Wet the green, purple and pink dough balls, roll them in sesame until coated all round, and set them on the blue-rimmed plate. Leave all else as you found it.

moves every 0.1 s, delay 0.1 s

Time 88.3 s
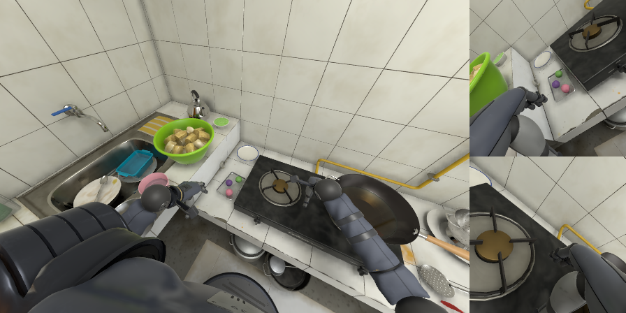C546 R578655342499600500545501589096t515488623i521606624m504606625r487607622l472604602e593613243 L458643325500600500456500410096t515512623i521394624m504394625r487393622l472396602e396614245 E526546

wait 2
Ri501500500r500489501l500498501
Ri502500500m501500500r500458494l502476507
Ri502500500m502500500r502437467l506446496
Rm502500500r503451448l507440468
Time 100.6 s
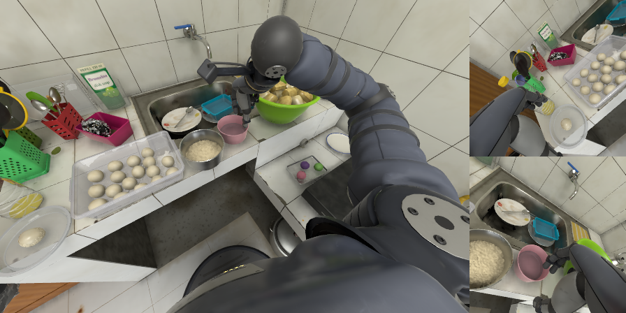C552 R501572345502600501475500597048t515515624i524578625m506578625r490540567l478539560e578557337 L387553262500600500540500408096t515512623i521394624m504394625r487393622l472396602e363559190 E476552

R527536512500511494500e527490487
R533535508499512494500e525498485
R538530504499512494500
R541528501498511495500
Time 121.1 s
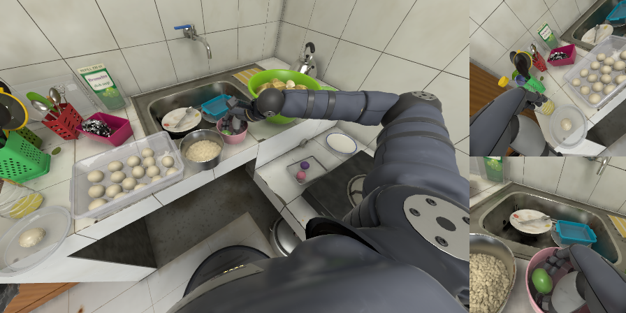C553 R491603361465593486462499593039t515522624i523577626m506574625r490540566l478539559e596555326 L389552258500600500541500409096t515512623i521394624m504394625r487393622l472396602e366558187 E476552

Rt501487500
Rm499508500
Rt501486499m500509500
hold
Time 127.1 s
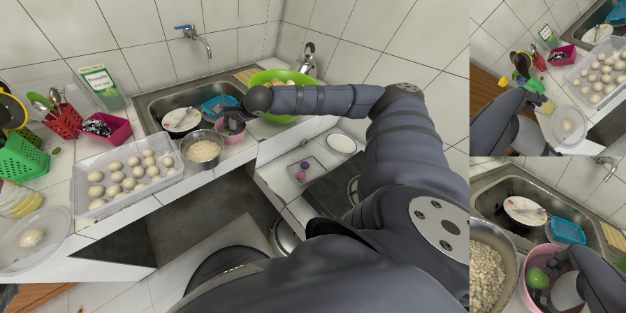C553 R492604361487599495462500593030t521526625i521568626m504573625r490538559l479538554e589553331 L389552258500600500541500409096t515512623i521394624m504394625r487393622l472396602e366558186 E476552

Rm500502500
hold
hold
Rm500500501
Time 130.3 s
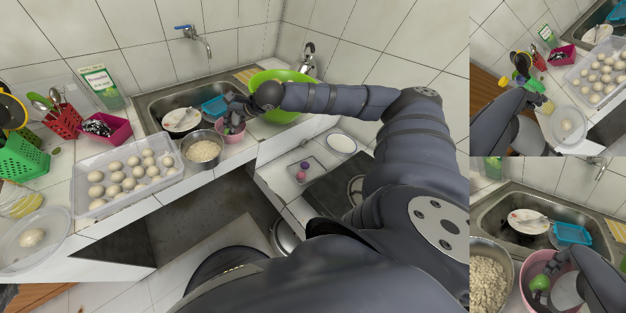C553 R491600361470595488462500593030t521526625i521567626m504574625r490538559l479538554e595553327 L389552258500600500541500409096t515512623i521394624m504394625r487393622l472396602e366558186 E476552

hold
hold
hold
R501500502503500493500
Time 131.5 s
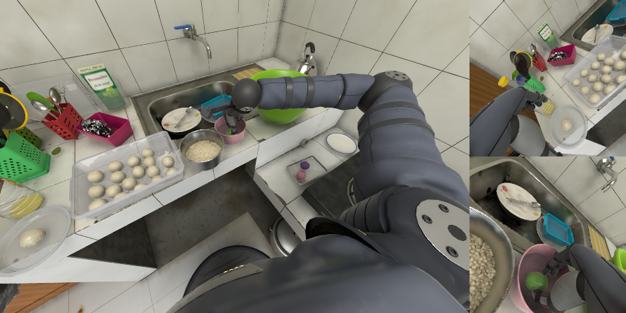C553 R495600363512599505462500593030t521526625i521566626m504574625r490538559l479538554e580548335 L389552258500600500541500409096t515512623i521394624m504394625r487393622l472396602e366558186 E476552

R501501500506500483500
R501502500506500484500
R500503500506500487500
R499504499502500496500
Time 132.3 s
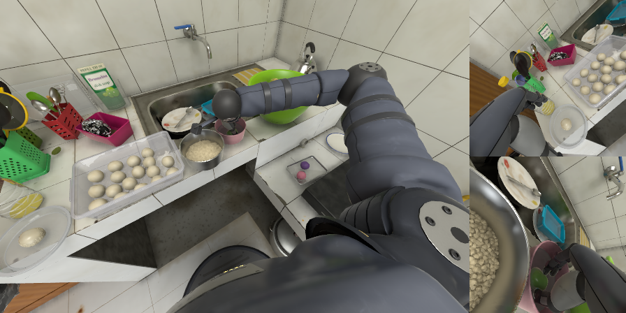C552 R495603366533593513463500593029t521526625i521566626m504574625r490538559l479538554e569548341 L387554262500600500540500408096t515512623i521394624m504394625r487393622l472396602e363559191 E476552

R497504499494500516500e521507492
R498503499496500510500e513503495
hold
hold
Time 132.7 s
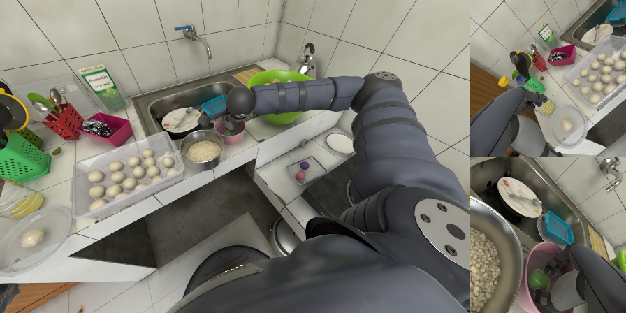C552 R498603361513599506463499593029t520526625i520566626m504574625r490538559l479538554e583550335 L393552257500600500541500409096t515512623i521394624m504394625r487393622l472396602e370559186 E476552

hold
Rt494495499i504506500m501498500r500502505l500502505
Rt493492499i504510500m502501500
R499503500499499501500t493492499i504510500r500501504l500501504
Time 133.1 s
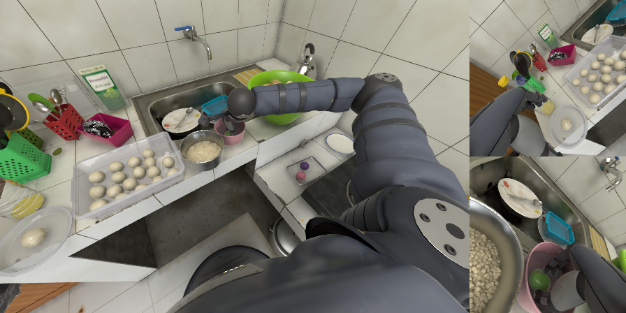C552 R498604361513599506463499593031t519525625i521568626m504573625r491538560l479538555e583550334 L393553257500600500541500409096t515512623i521394624m504394625r487393622l472396602e370559186 E476552

R498502499498499504500t498497500i502506499m502503500r500500502
R496501499496500508500t501500500i500501500m502502500r500500502
R495501499495500510500i499498500m502502500
R496500499497500507500t502500500i499497500
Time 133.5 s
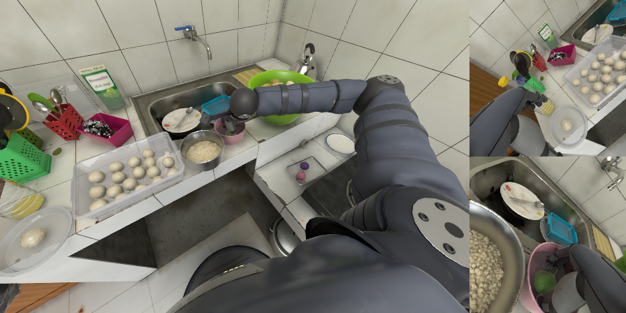C552 R497605361506600503462500593041t513519624i525577625m507574625r491539565l478539559e585551333 L393553257500600500541500409096t515512623i521394624m504394625r487393622l472396602e370559186 E476552

Rt502499500r500501501
Rm500501500
hold
Rm499501500
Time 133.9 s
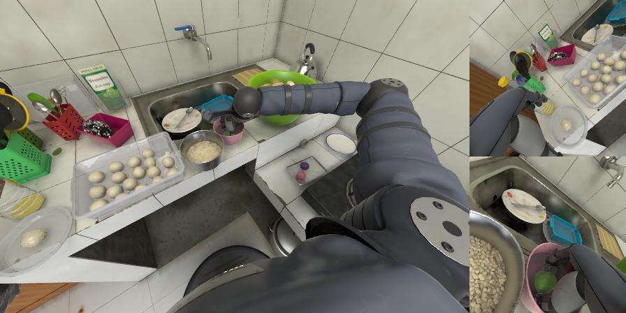C552 R496605360500600500462500593039t515520624i524575625m508574625r491540566l478539559e587552333 L393553257500600500541500409096t515512623i521394624m504394625r487393622l472396602e370559186 E476552

Rt506506500i497493500m496492500r499498494l501499495
Rt511510500i497492500m496490500
Rt509509500i498493500r500498494
Rt502506500
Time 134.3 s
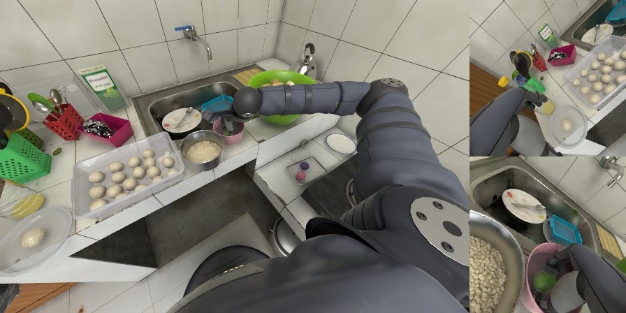C552 R496605360500600500462500593030t521524625i522570625m504568626r490538562l479538555e587552333 L393553257500600500541500409096t515512623i521394624m504394625r487393622l472396602e370559186 E476552

Rt497504500
hold
Rt497503500
hold
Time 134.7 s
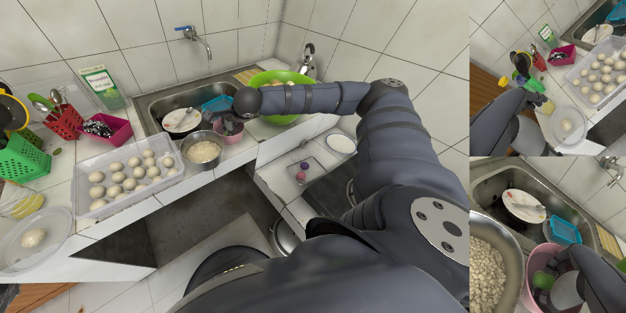C552 R496605360500600500462500593024t523527625i521568626m503565625r490538559l479538554e587552333 L393553257500600500541500409096t515512623i521394624m504394625r487393622l472396602e370559186 E476552

hold
hold
Rt500499499i500499500m500506500
Rm500507500
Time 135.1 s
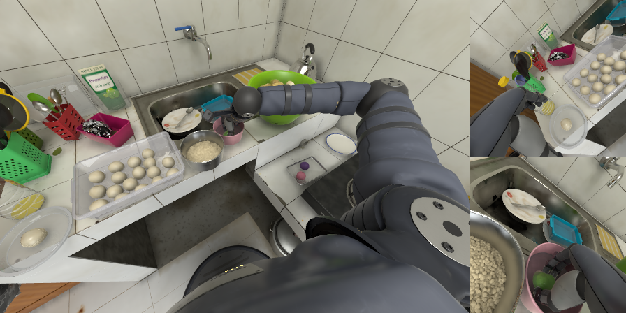C552 R496605360500600500462500593024t521528625i521568626m503565625r490537559l479538554e587552333 L393553257500600500541500409096t515512623i521394624m504394625r487393622l472396602e370559186 E476552

Rt500499500
Rt500499500
hold
hold
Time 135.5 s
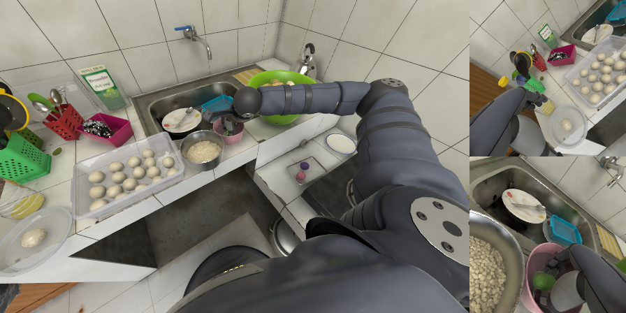C552 R496605360500600500462500593030t521525625i521568626m503572625r490537559l479538554e587552333 L393553257500600500541500409096t515512623i521394624m504394625r487393622l472396602e370559186 E476552

hold
hold
hold
R500497501501500497500
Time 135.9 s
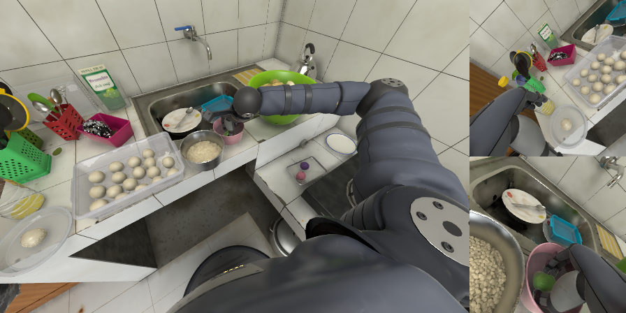C552 R496605360500600500462500593031t521525625i521568626m503572625r490537559l479538554e587552333 L393553257500600500541500409096t515512623i521394624m504394625r487393622l472396602e370559186 E476552

R500494501502500494500
R500493501503500492500m501501500
R500494501504500490500
R502495501505500489500
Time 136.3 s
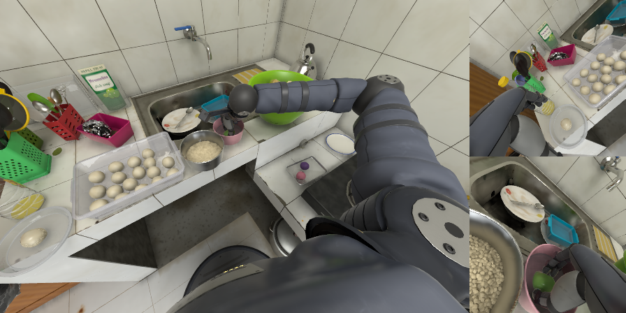C552 R496603361508600503462500593031t521524625i521568626m504572626r490537559l479538554e583551334 L393553257500600500541500409096t515512623i521394624m504394625r487393622l472396602e370559186 E476552

R503496502506500488500
R504498502505500487500
R504499502505500487500e484490505
R503501501505500488500e483493505
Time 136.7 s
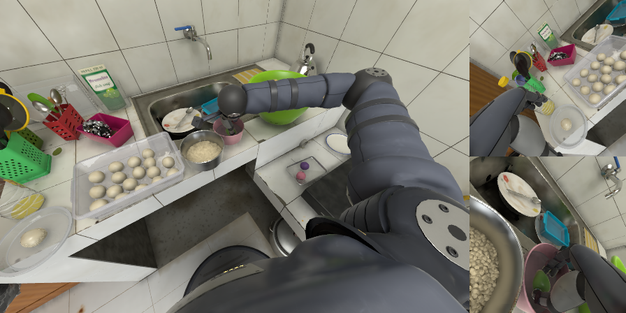C552 R498601362526596510462500593031t521525625i521568626m504573626r490537559l479538554e576548337 L393553257500600500541500409096t515512623i521394624m504394625r487393622l472396602e370559186 E476552

R502502500504500490500
R501502501503500494500
hold
R501500500
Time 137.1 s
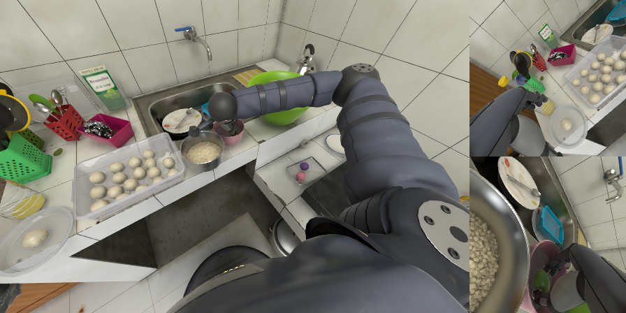C552 R500602362539591516462500593031t521525625i521568626m504573626r490537559l479538554e571547338 L393554257500600500541500409096t515512623i521394624m504394625r487393622l472396602e370560186 E476552

hold
Rt500502500i500498500
hold
hold
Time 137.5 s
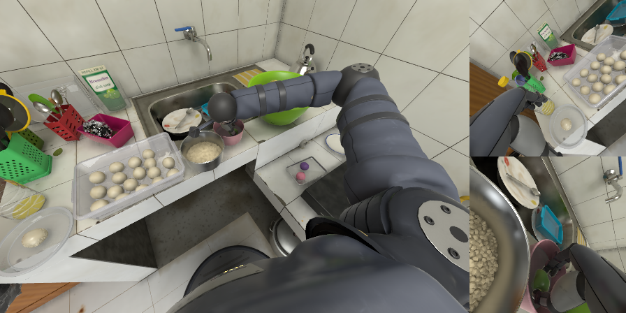C552 R500602363539590516462500593031t521525625i521567626m504573626r490537559l479538554e570547338 L393554257500600500541500409096t515512623i521394624m504394625r487393622l472396602e370560186 E476552

hold
hold
hold
hold
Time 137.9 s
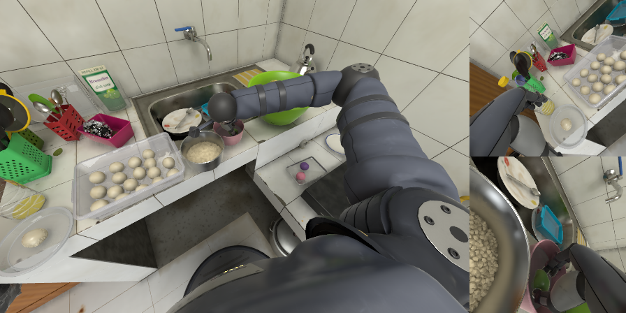C552 R500602362539590516462500593030t521525625i521567626m504573626r490537559l479538554e571547338 L393554257500600500541500409096t515512623i521394624m504394625r487393622l472396602e370560186 E476552

hold
hold
hold
R498494499498500504500
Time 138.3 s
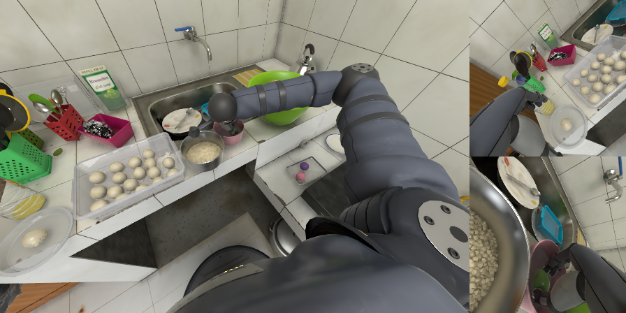C552 R500602362539590516462500593029t521525625i521567626m504573626r490537559l479538554e571547338 L393554257500600500541500409096t515512623i521394624m504394625r487393622l472396602e370560186 E476552

R497488499496500508500
R496482499495500511500
R494476498495499513500
R493466495496496510500
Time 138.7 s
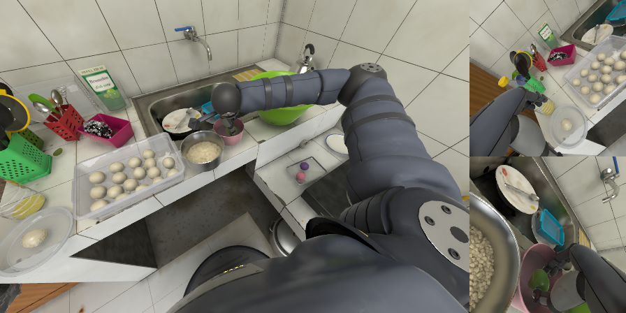C552 R498598362530595512462500593029t521526625i521567626m504573626r490537559l479538554e574546337 L393554257500600500541500409096t515512623i521394624m504394625r487393622l472396602e370560186 E476552

R493460491498492505500e509482495
R491466487499488503500
R488476484499485502500
R486486483499483501500
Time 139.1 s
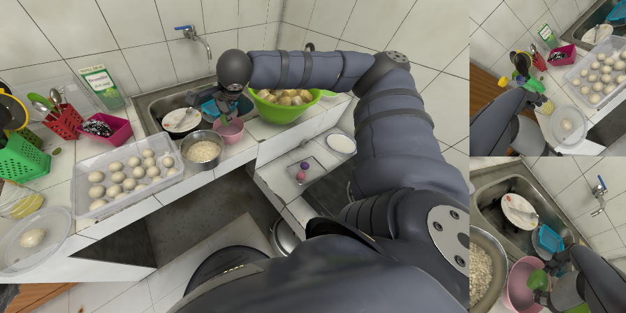C552 R494582358518598511452499588029t521526625i521566626m504573626r490537559l479538554e579539335 L393553257500600500541500409096t515512623i521394624m504394625r487393622l472396602e370559186 E476552

R486493482499483500500
R486498482499483500500
R485501481499483501500
R485503480499483501500
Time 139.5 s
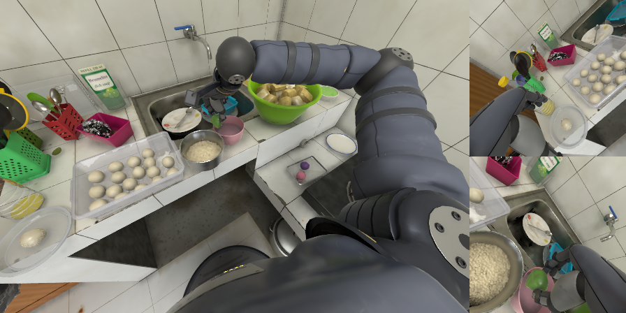C552 R488577350514598514431500572029t521526625i521566626m504573626r490537559l479538554e578539335 L393553257500600500541500409096t515512623i521394624m504394625r487393622l472396602e370559185 E476552

R484505480500484500500
R484508480500484500500
R484509480499484501500
R487509483499487501500e494503502
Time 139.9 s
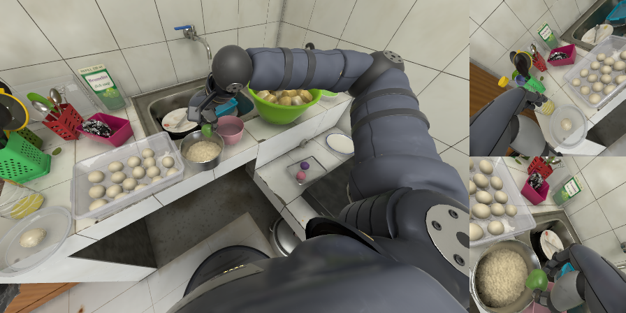C552 R480580342510598516415500552029t521526625i521566626m504573626r490537559l479538554e576540336 L393553257500600500541500409096t515512623i521394624m504394625r487393622l472396602e370559186 E476552

R490508487499491501500e496502502
R494505493499495500500
hold
hold
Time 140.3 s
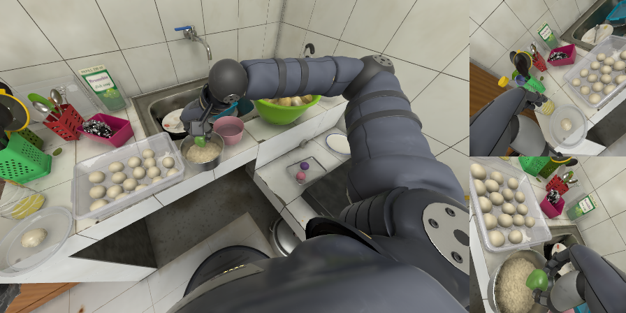C552 R476584336507598516408500539029t521526625i521566626m504573626r490537559l479538554e574542337 L393553257500600500541500409096t515512623i521394624m504394625r487393622l472396602e370560186 E476552

R501499500
hold
hold
hold
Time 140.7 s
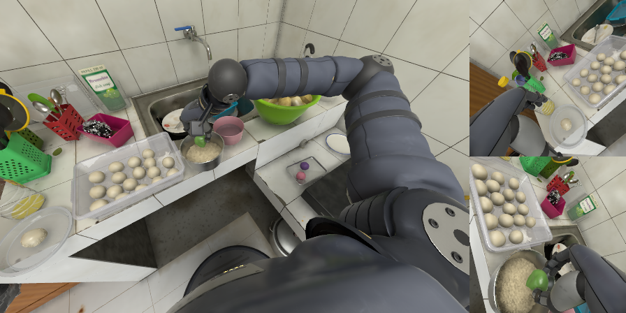C552 R476584336507598516408500539029t521526625i521566626m504573626r490537559l479538554e574542337 L393553257500600500541500409096t515512623i521394624m504394625r487393622l472396602e370560186 E476552

R500500500
R499506500498500501500
R498515499494500503500
R497523498491500504500
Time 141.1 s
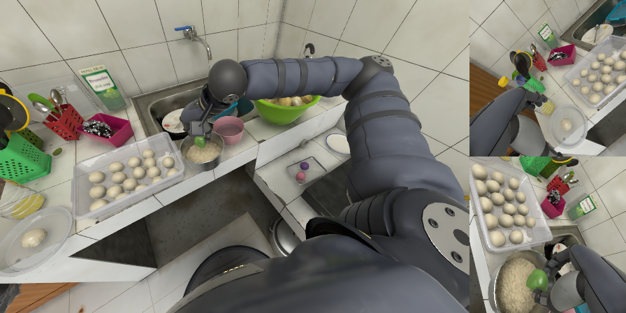C552 R476585336506599515408500539029t521526625i521566626m504573626r490537559l479538554e574543337 L393553257500600500541500409096t515512623i521394624m504394625r487393622l472396602e370560186 E476552

R497528496490500504500
R498527496493500503500
R499522497
R500518499502500500500
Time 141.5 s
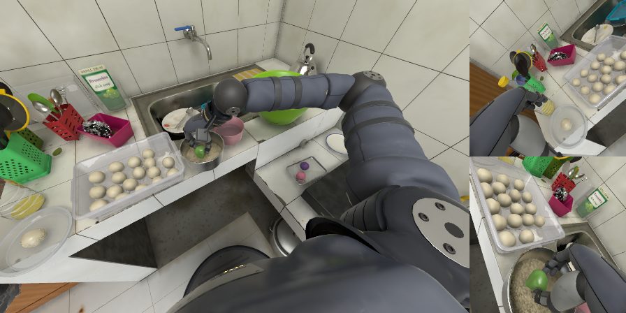C552 R474596334501600502408500539029t521526625i521566626m504573626r490537559l479538554e576551337 L393553257500600500541500409096t515512623i521394624m504394625r487393622l472396602e370560186 E476552

R501515502508500497500
R502511505511500495500e493498503
R503509506511500495500e492497502
R503507507511500496500e495498502
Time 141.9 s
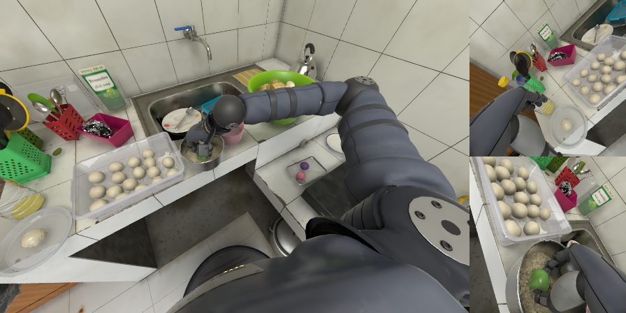C552 R474603335505599511408500539029t521526625i521566626m504573626r490537559l479538554e574553337 L393553257500600500541500409096t515512623i521394624m504394625r487393622l472396602e370559186 E476552

R503505506510500496500e495498502
R502503504506500497500e495499501
R501501502503500499500e497501500
hold
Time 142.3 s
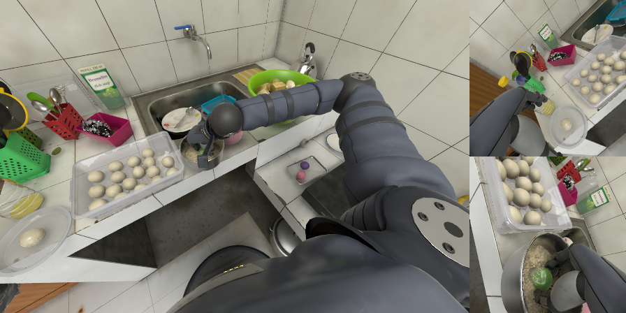C553 R471604340510596525408500539029t521526625i521566626m504573625r490537559l479538554e567551340 L389552258500600500541500409096t515512623i521394624m504394625r487393622l472396602e366558187 E476552

hold
hold
hold
hold
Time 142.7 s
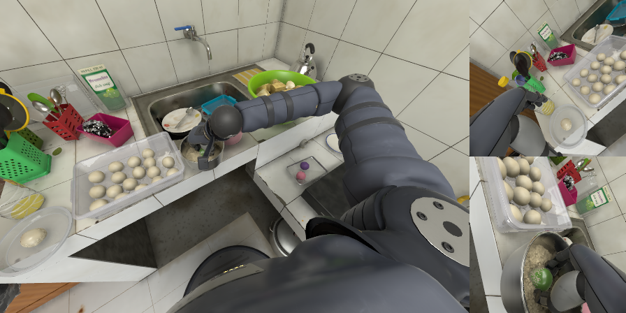C552 R476604338510596526408499539029t521526625i521566626m504573625r490537559l479538554e572552338 L393553257500600500541500409096t515512623i521394624m504394625r487393622l472396602e370559186 E476552

hold
hold
hold
hold
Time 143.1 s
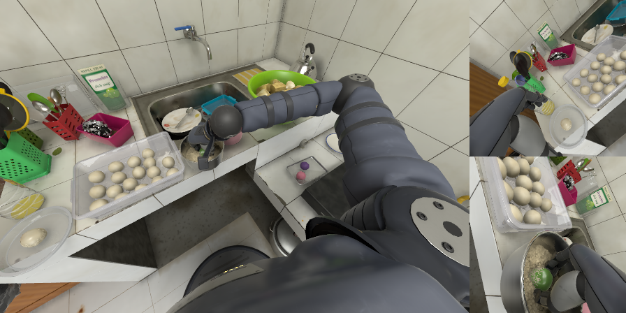C552 R476604338510596526408500539029t521526625i521566626m504573625r490537559l479538554e572552338 L393553257500600500541500409096t515512623i521394624m504394625r487393622l472396602e370559186 E476552

hold
hold
hold
hold
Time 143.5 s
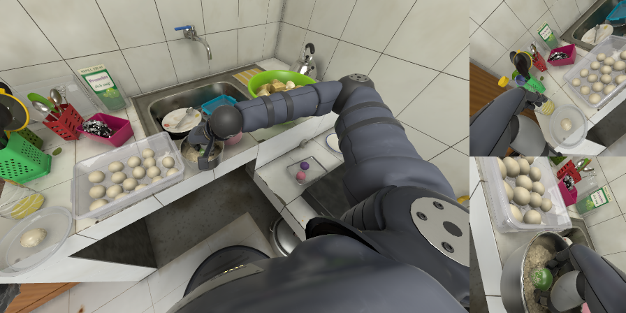C552 R476604338510596526408500539029t521526625i521566626m504573625r490537559l479538554e572552338 L393553257500600500541500409096t515512623i521394624m504394625r487393622l472396602e370559186 E476552

hold
hold
hold
hold
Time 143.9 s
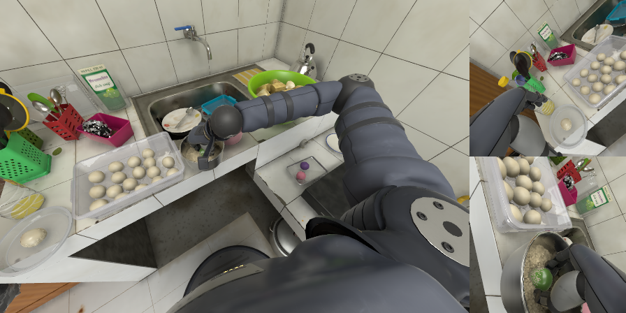C552 R476604338510596526408500539029t521526625i521566626m504573625r490537559l479538554e572552338 L393553257500600500541500409096t515512623i521394624m504394625r487393622l472396602e370559186 E476552

hold
hold
hold
hold
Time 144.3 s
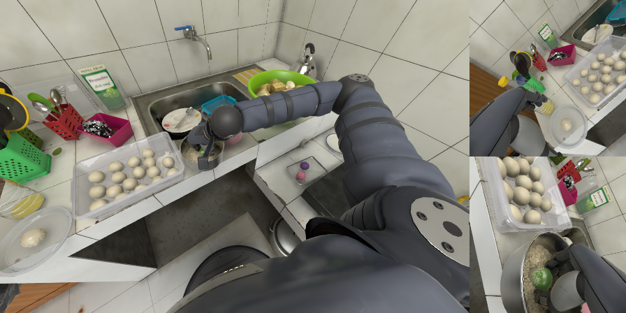C552 R476604338510596526408500539029t521526625i521566626m504573625r490537559l479538554e572552338 L393553257500600500541500409096t515512623i521394624m504394625r487393622l472396602e370559186 E476552

hold
hold
hold
hold
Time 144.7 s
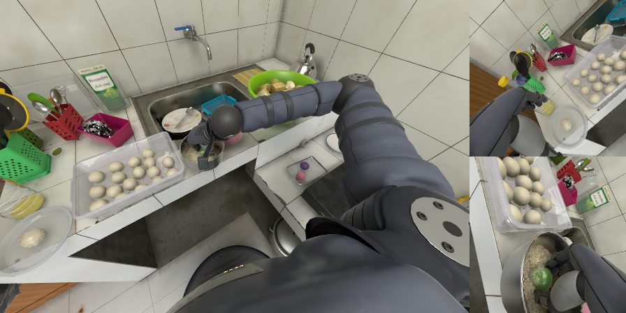C552 R476604338510596526408500539029t521526625i521566626m504573625r490537559l479538554e572552338 L393553257500600500541500409096t515512623i521394624m504394625r487393622l472396602e370559186 E476552

hold
hold
hold
hold
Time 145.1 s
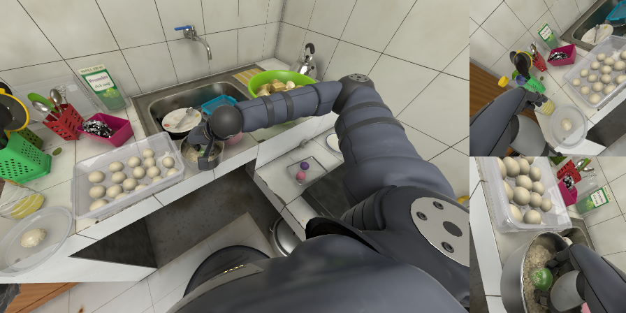C552 R476604338510596526408500539029t521526625i521566626m504573625r490537559l479538554e572552338 L393553257500600500541500409096t515512623i521394624m504394625r487393622l472396602e370559186 E476552

hold
hold
hold
hold
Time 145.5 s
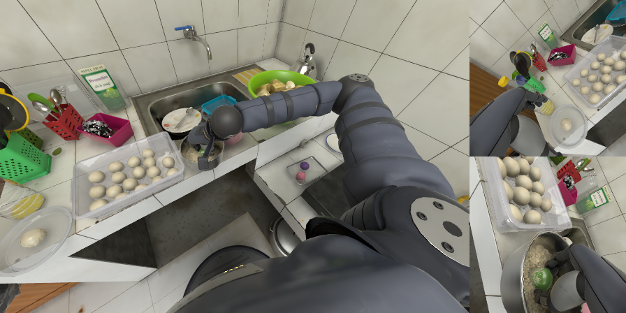C552 R476604338510596526408500539029t521526625i521566626m504573625r490537559l479538554e572552338 L393553257500600500541500409096t515512623i521394624m504394625r487393622l472396602e370559186 E476552

hold
hold
hold
hold
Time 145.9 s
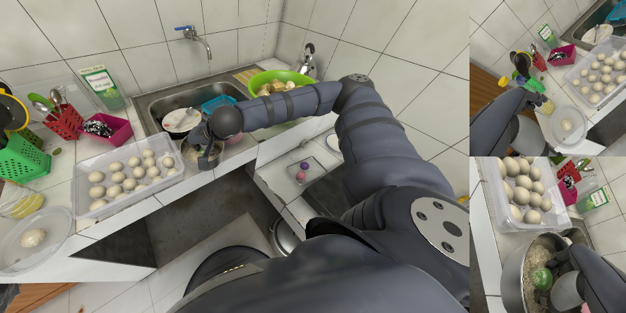C552 R476604338510596526408500539029t521526625i521566626m504573625r490537559l479538554e572552338 L393553257500600500541500409096t515512623i521394624m504394625r487393622l472396602e370559186 E476552

hold
hold
hold
hold
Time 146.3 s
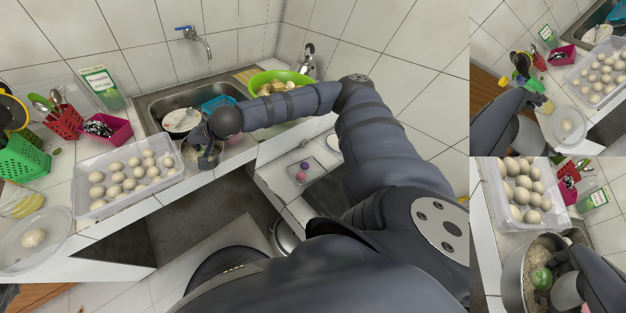C552 R476604338510596526408500539029t521526625i521566626m504573625r490537559l479538554e572552338 L393553257500600500541500409096t515512623i521394624m504394625r487393622l472396602e370559186 E476552

hold
hold
hold
hold
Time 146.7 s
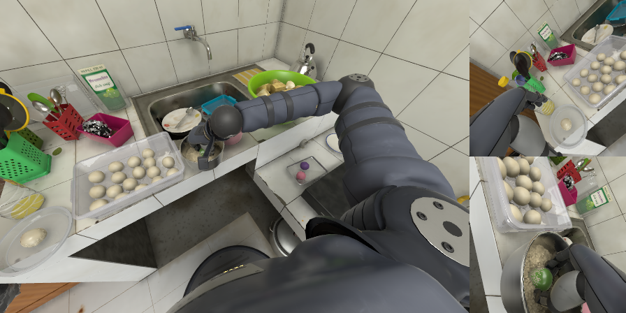C552 R476604338510596526408500539029t521526625i521566626m504573625r490537559l479538554e572552338 L393553257500600500541500409096t515512623i521394624m504394625r487393622l472396602e370559186 E476552

hold
hold
hold
hold
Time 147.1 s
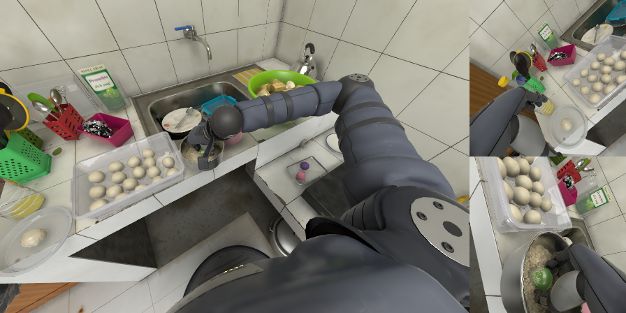C552 R476604338510596526408500539029t521526625i521566626m504573625r490537559l479538554e572552338 L393553257500600500541500409096t515512623i521394624m504394625r487393622l472396602e370559186 E476552

hold
hold
hold
hold
